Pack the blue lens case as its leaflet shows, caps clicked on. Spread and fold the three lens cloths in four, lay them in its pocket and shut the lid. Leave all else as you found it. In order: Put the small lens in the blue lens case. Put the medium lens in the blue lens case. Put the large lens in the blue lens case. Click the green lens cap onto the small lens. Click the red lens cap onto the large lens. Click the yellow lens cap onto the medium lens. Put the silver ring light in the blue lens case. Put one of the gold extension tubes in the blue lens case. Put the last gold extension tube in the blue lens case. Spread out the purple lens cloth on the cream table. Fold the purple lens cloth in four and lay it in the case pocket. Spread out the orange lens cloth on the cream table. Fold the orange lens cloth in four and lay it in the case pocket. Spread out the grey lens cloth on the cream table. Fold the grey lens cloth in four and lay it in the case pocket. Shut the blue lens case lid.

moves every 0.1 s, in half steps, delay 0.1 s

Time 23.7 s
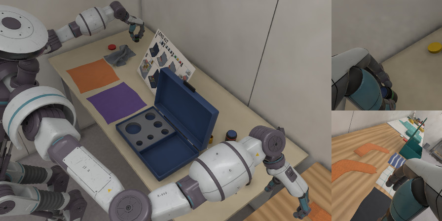C545 R604739384500600499572499430093t522502655i530616655m506615654e482706352 L459788704500600501424501436027t521469653i530423655m506420654e341752629

R496518525502484501500t500505499i500497500m500497500 L498460428498508499500e465494506
R496520525502484501500t500503500i500496500 L495474413498510499500
R496520525501484498500t499500500i500499500m500499500 L494482403499510502500
R496520525501484498500t500504500i500495500m500498500 L496486400497510501500
R497520526502482501500t500501500i500499500m500499500 L496488400497510501500
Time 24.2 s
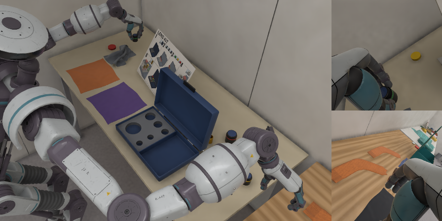C545 R603744390501600499582499442083t522505653i530609655m506609654e481709350 L458778684500600501419501441027t521469653i531423655m506420654e332751630

R497518526502482501500t500501500i500499500m500499500 L496488400497510501500
R495518527500484500500t500501500i500501500m500501500 L494494399497512501500
R496520525500484500500t500501500 L489496398497512501500e471502498
R496520525500484500500 L487500399497510501500t503482496e471502498
R496518525503484499500 L488502400497510501500e477506496
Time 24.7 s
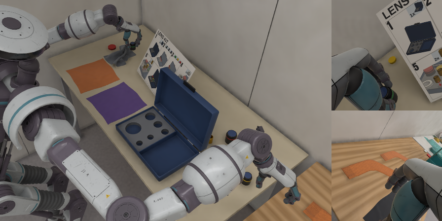C545 R602749398500600499590499456080t521508653i530608655m506608654e480711349 L456775657500600501414501449027t521469653i531423655m506420654e323753629

R497518526503484499500 L488504400497512501500
R497520526500484500500 L489504398497512501500
R496520525500482500500 L488504398497512501500
R496518525502482501500 L488504398497512501500
R496518525502484501500 L488502400497510501500
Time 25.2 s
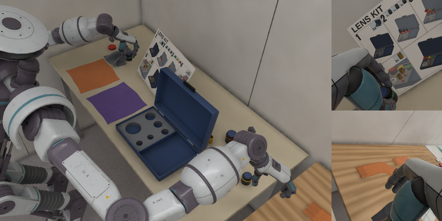C545 R601754405500600499596499470080t521508653i530608655m506609654e479712349 L452776630500600501409501458027t522469653i531423655m506420654e318756628

R497518526500484500500 L491504399499510502500
R497520526501484498500 L497504401499510502500
R496520525503484499500 L506504401497510501500e528514495
R496520525502484501500 L515504401497510501500e540516494
R497518526500484500500 L520502401500510500500
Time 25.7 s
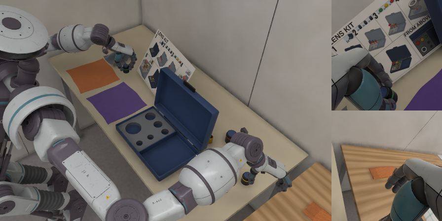C545 R600759411501600500599499484080t521508653i530608655m506609654e479713348 L450777606500600501406501466027t522469653i531423655m506420654e321760626

R497520526500482500500 L524506402499510502500
R496520525502482501500 L526506403499510502500
R496520525503484499500 L524504402497510501500
R496518525501484498500 L524504402498510499500
R496518525500484500500 L524504402500510500500e572522480
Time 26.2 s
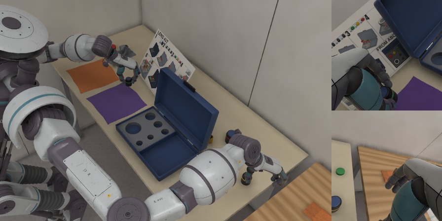C545 R599765419500600500600500501080t521508653i530608655m506609654e480712349 L457778577500600500403500475027t522469653i531423655m506420654e337767622

R496518525502484501500 L527506405500508500500e579520477
R496522525502484501500 L532506408500508500500e580522471
R496522525502484501500 L540508410500508500500e583522465
R497518526501482498500 L551508416500508500500e587518461
R497518526501482498500 L558512420498506499500e585518457
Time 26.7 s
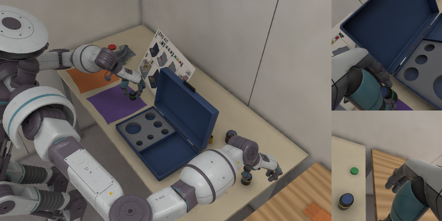C545 R598770426500600500599500517080t521508653i530608655m506609654e481711350 L465780551500600501402500483027t522469653i531423655m506420654e358773615

R496518525502484501500 L561514422498506499500e584514455
R496518525502484501500 L563514423500506500500e581512451
R496520525502484501500 L565514424500506500500e578510449
R496518525502484501500 L565514426499506497500e573506449
R496520523500484500500 L565518431t504482496e566506450
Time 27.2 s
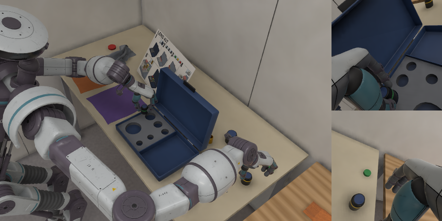C545 R597775433500600500595500532080t521508653i530608655m506609654e483708352 L481783530499600500401499488027t522469653i531423655m506420654e381777602

R496518525500484500500 L570526443501504498500
R496518525502484501500 L572532453
R497516521503486499500 L567534466
R498514517501488498500 L558532477
R497510514500490500500 L543526487
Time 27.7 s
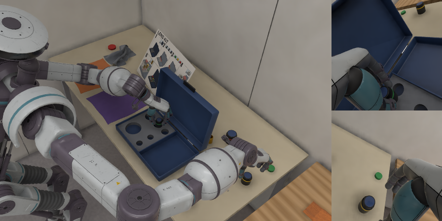C545 R596780439500600500589500545080t521508653i530608655m506609654e486705355 L500790515499600501400499491027t523469653i531423655m506421654e397778589

R497506510 L531518494
R499502506502498501500 L515510497
hold
hold
hold
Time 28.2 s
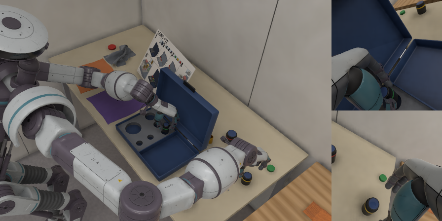C545 R596782441500600500587500550080t521508653i530608655m506609654e487704356 L507795513500600500400500491027t523469653i531423655m506421654e401779585

Lt501482496i498513496
L500502500
L498504499
L496508500e497500505
L494508499e494500506
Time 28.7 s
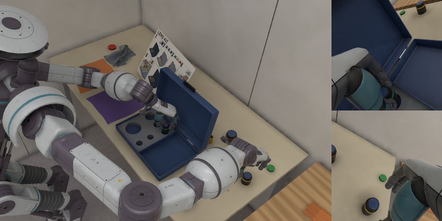C545 R596781441500600500587500550080t521508653i530608655m506609654e487704356 L507795513500600500400500491027t523469653i529423655m506421654e400779585

L496508498
L498510499
L498512499
L500510500
L500510500
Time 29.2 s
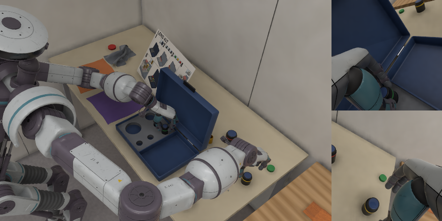C545 R596781441500600500587500550080t521508653i530608655m506609654e487704356 L506798512500600500400500491027t523469653i529423655m506421654e399780585

L500510500
L500510500
L500508500
L500506500
L500504500
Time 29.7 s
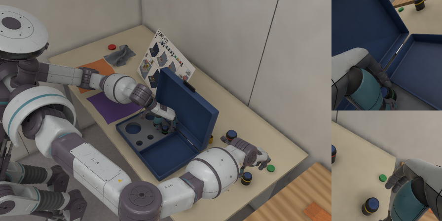C545 R596781441500600500587500550080t521508653i530608655m506609654e487704356 L506801512500600500400500491027t523469653i529423655m506421654e398781585

Lt500482496i500513496
hold
hold
Lt501487497i500509497m500504499
Lt500496499i500503499m500501499
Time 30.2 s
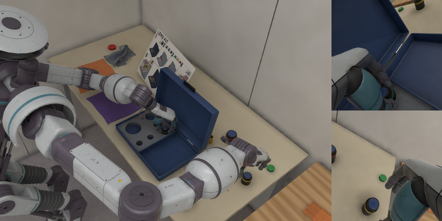C545 R596781441500600500587500550080t521508653i530608655m506609654e487704356 L506801512500600500400500491027t522469653i530423655m506420654e398782585

Lt500501500i500499500m500499500
hold
Lt501501500i500499500m500499500
Lm500499500
Lt500503500i499497500m500497500
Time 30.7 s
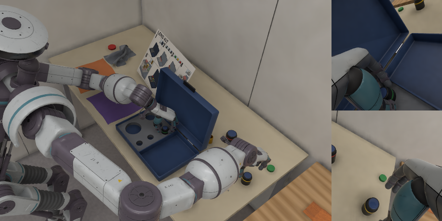C545 R596781441500600500587500550080t521508653i530608655m506609654e487704356 L506801512500600500400500491031t522471653i530421655m506419654e398782585

Lt500504500i499492500m500495500
Lt499503500i500491499m500495500
Lt499500500i501494499
Lt500498500
Lt500497500
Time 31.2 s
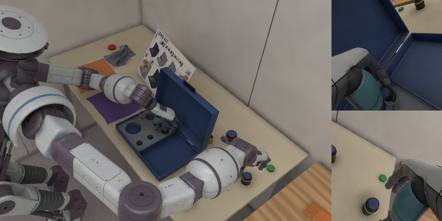C545 R596781441500600500587500550080t521508653i530608655m506609654e487704356 L506801513500600500400500491040t522474653i529415654m506413654e398782585

L501500498i501496501
hold
Li501495501
Rt500501500i500498500m500498500 L501496498t500502500i501493501m500498500
R500504500t500504500i500495500m500495500 L502484496t500505500i501488501m500494500
R502506501 L502466496t500509500i501483500m500491500
R503508504t500499500i501500500m499500500 L498448499t500509500i501483500m500491500
R503510504t500507500i500496500m500498500 L488436505i500494500e515472515
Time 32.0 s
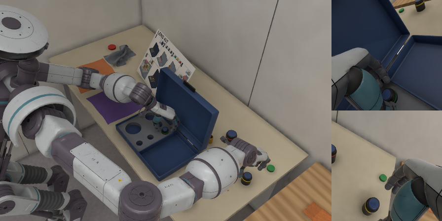C545 R596782442500600500587500550073t522510653i530604655m506605654e487704356 L506798512500600500400500491050t522476653i530404655m506407654e399780585

R502512505t500501500i500499500m500499500 L465438515i499503500e499476527
R501512507t500503500i500497500 L440448522i499506500e479486534
R502512508t500499500i500501500 L427454529e465492538
R503512506 L424460534e460494540
R503514506 L431472547499498502500e451496544
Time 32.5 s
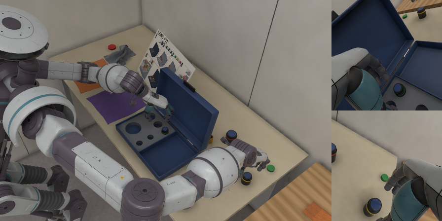C545 R596785443500600500587500550069t522513653i530602655m506604655e489703358 L494783516501600500400501491061t522482653i530401655m506402654e396776592

R503514506 L436480559499496502500
R503514506 L441484570501496503500
R502514505 L441488575501494503500
R502512505 L443488576
R502512505 L443488576499496502500e424486547
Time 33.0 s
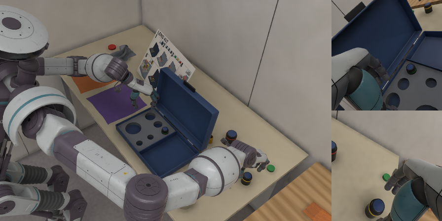C545 R597789445500600500587500550070t522513654i530603655m506604655e491701361 L479777530501600500401501489061t522482653i530401655m506402654e380775605

R503514506 L444488577499494502500e422482546
R503514504 L444488577501494503500e420482543
R503514504 L447488576501496503500e418482537
R503514504 L451490578500496500500e415478535
R500514504 L459492583500494500500
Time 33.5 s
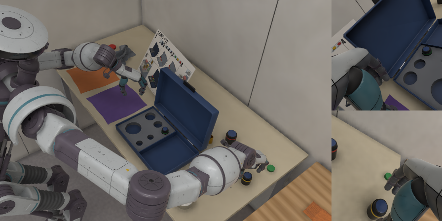C545 R598792446500600500587500550070t522513654i530603655m506604655e492700363 L464774551501600500401501484061t522482653i530401655m506402654e358771616

R501514503 L468492587
R501514503 L473492590499496502500
R502516501 L473494590499496502500
R500516500 L473492590502496501500
R500514500 L472492589502496501500
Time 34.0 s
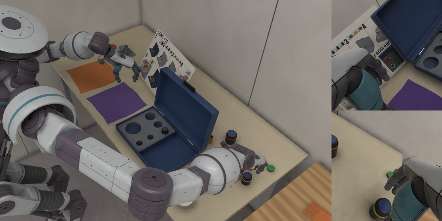C545 R598796447500600500587500550070t522513654i530603655m506604655e494700365 L454771574500600500402500480061t522482653i530401655m506402654e336765624

R500516500 L472492589500496500500
R500516500 L473492590500496500500
R500514500 L473494590500496500500
R502514501 L474494589500496500500e442468507
R500512500 L477494576500496500500e451470505
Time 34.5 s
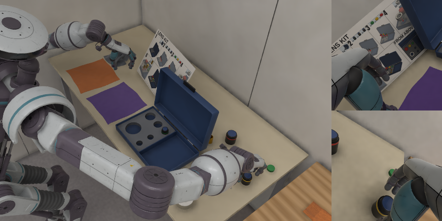C545 R598801447500600500587500550070t522513654i530603655m506604655e495700367 L446769601500600500403500477061t522482653i530401655m506402654e318758627

R500510500 L480494562
R500510500 L487496545501498498500
R500506500 L492496532
L496500516502498501500
hold
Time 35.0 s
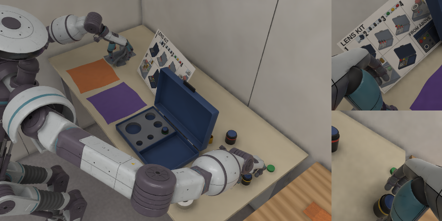C545 R598803447500600500587500550070t522513654i530603655m506604655e496700368 L442768615501600500403501475061t522482653i530401655m506402654e309753627

L500500500
hold
R500500500t500502500i500498500m500498500
R500502500t500504500i500495500m500495500
R500504500t500504500m500495500
Rt500504500i500495500m500495500
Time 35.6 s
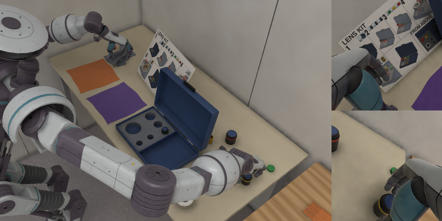C545 R598803447500600500587500550067t522514654i530601655m506602655e496700368 L441768617500600500403500474061t522482653i530401655m506402654e309752627

Rt500504500i500495500m500495500
Rt500504500i500495500m500495500
Rt500504500i500495500m500495500
Rt500504500i500495500m500495500
Rt500504500i500495500m500495500
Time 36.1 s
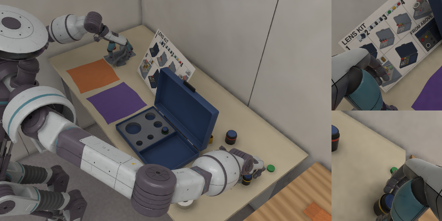C545 R598804447500600500587500550053t522520654i530593655m506594655e496700368 L441768617500600500403500474061t522482653i530401655m506402654e309752627

Rt500504500i500495500m500495500
Rt499505500i500494500m500495500
Rt499505500i500494500m500495500
Rt500505500i500499500m500495500
Rt500500499m500495500
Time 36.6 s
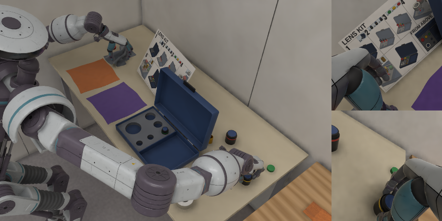C545 R598804447500600500587500550039t521526654i530585655m506586655e496700368 L441768617500600500403500474061t522482653i530401655m506402654e309752627

Rt500506499i500495499m500499499
Rt501512498i500491498m500498499
Rt501517497i500490498m500497498
hold
Ri500490498m500495499
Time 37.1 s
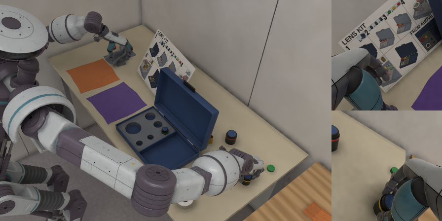C545 R598804447500600500587500550036t521527653i530584655m506584654e496700368 L441768617500600500403500474061t522482653i530401655m506402654e309752627

hold
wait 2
R500484500
R500464500
R500440500t501516497i499489497m501495498e485504478
R496428500e480506473
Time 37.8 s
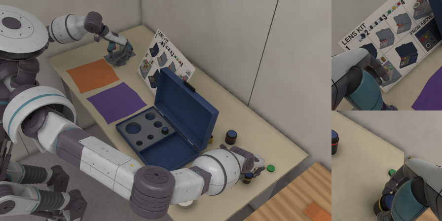C545 R598799447500600500587500550036t521528653i530584655m506584655e495700367 L441768617500600500403500474061t522482653i530401655m506402654e309752627

R479428500500498500500t501518497i499488497m500494498e472512464
R459438500t501518496
R431460497500496500500
R411476497500494500500
R402484496499494502500
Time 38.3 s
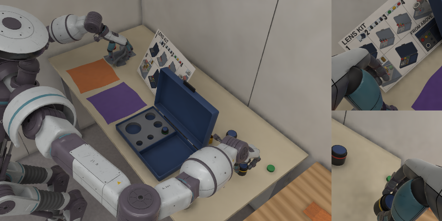C545 R587783447501600500586499552036t521528653i530584655m505584655e486706355 L441768617500600500403500474061t522482653i530401655m506402654e309753628

R402484496499496502500
R402486496499496502500e440568456
R401488498499494502500e440560460
R400488500499494502500
R402488504501494503500
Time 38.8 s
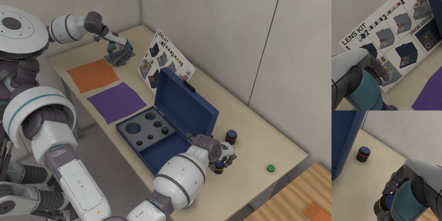C545 R561780446501600500583499555036t521528653i530584655m505584655e469725341 L441768617500600500403500474061t522482653i530401655m506402654e309753628

R411492522501494503500
R420496543499492502500
R426500560499492502500
R430502569499492502500e526474512
R433502573499492502500e535462515
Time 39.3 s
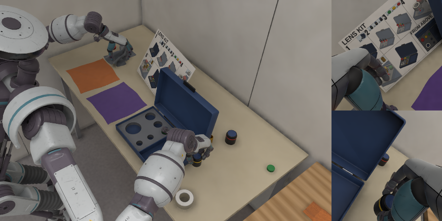C545 R538778455501600500580499560036t521528653i530584655m505584655e462733338 L441768617500600500403500474061t522482653i530401655m506402654e309753628

R432502574501492503500e541456520
R433502573501492503500
R433502573500492500500
R433502573500492500500
R433500573502492501500
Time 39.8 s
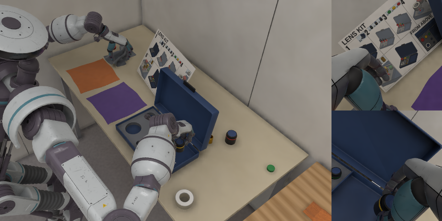C545 R520779476501600499575500566036t521528653i530584655m505584655e473721344 L441768617500600501403500474061t522482653i530401655m506402654e309752627

R433502573502492501500
R436504572500492500500e568416571
R443508576500494500500e572414589
R449514581501494503500e572418606
R457518586502494501500e570424623
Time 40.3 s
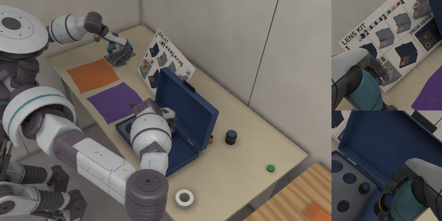C545 R503780496501600500571500571036t521528653i530584655m505584655e492698362 L441768617500600501403500474061t522482653i530401655m506402654e309753628

R462524586500494500500e565442627
R467526585
R476530581502496501500
R492532569
R508530552
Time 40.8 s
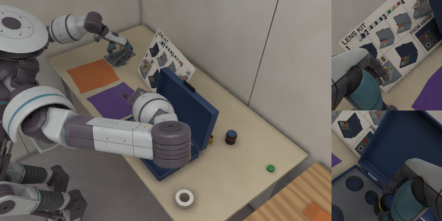C545 R494788519500600499567501574036t521528653i530584655m505584655e508684397 L441768617500600501403500474061t522482653i530401655m506402654e309752628

R515526535
R515520522
R510510510
R505500503501498498500
hold
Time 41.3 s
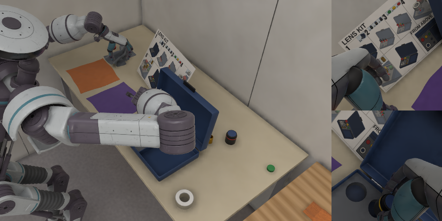C545 R497794527500600500567500574036t521528653i530584655m505584655e512684409 L441768617500600500403500474061t522482653i530401655m506402654e309753627

R500498500
hold
R499502502
R499504502
R498506504
R498506504
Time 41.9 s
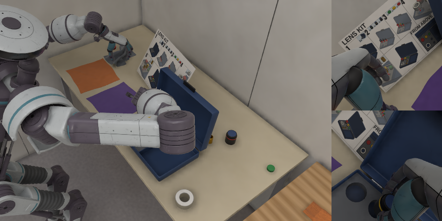C545 R497794527500600500567500575036t521528653i530584655m505584655e512685410 L441768617500600500403500474061t522482653i530401655m506402654e309753627

R497508505
R497508505
R498510504
R500510504
R499510502
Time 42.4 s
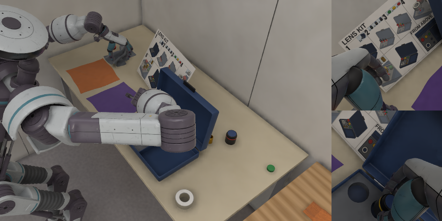C545 R496796528500600500567500575036t521528653i530584655m505584655e513686412 L441768617500600500403500474061t522482653i530401655m506402654e309752627

R499510502
R500510500
R500510500
R500510500
R500510500
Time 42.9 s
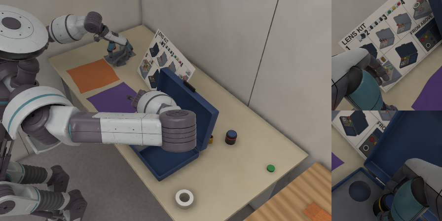C545 R496799528500600500567500575036t521528653i530584655m505584655e514687414 L441768617500600500403500474061t522482653i530401655m506402654e309752627

R500510500
R500510500
R500508500
R500504500
R500502500
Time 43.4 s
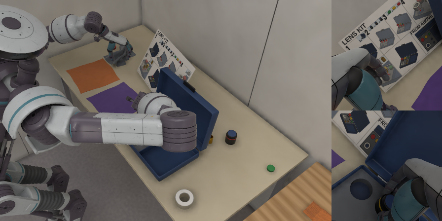C545 R496802528500600500567500575036t521528653i530584655m505584655e514689414 L441768617500600500403500474061t522482653i530401655m506402654e309753627

hold
hold
R500502500t501515497i500489497m501495498
Rt500507499i500495499m500498499
Rt500499500i500501500m500501500
hold
